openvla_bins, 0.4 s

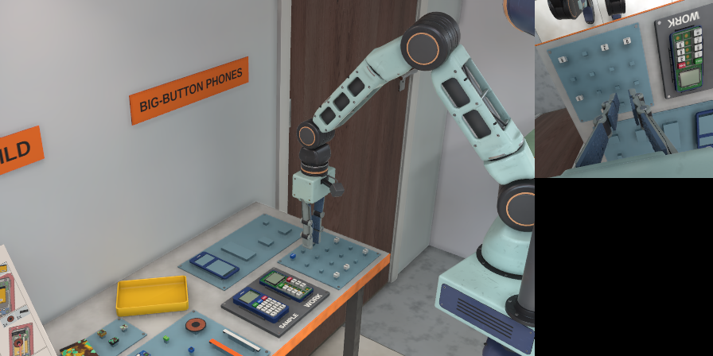R 109 147 1582, 0 90 44, -62 34 -71, 22. Base. Camera 898, 0 -90 -44

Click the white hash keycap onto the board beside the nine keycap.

137 121 170 128 128 128 41 128 128 128
